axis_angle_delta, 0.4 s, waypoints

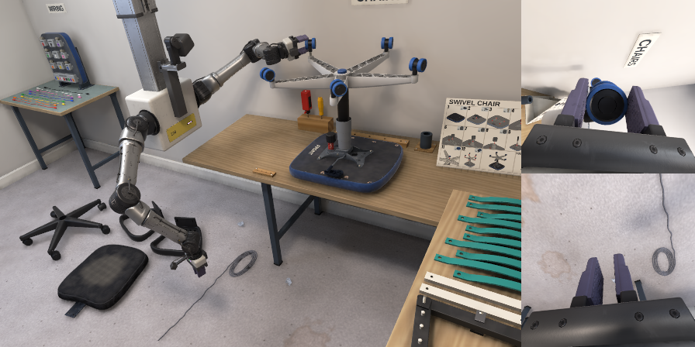R 436 -435 395, -1 0 -100, -94 33 1, 18. L 595 431 1160, 66 74 12, 9 -24 97, 49. Base. Camera 1485 -1271 1640, -51 68 -52, 84 53 -14

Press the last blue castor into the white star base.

right position: 0.0 0.0 0.0
left position: 0.0 0.0 -1.0; rotation: 0.81 -0.59 -0.04 0.5; gripper: 3.9
